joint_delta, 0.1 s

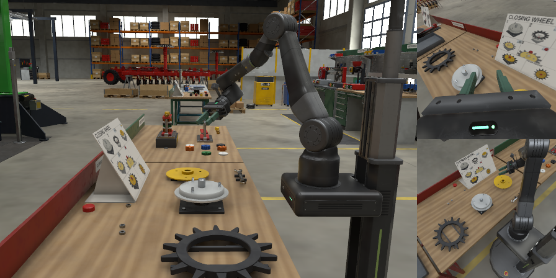R joints 47 34 85 62 80 67, 484 -221 283, 59 64 -48, 71 -71 -7, 46. Torso joints 496. Base. Camera 491 1293 510, -2 -98 -19, -100 2 1

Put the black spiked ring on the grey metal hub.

R428505504481450544500 B500500500
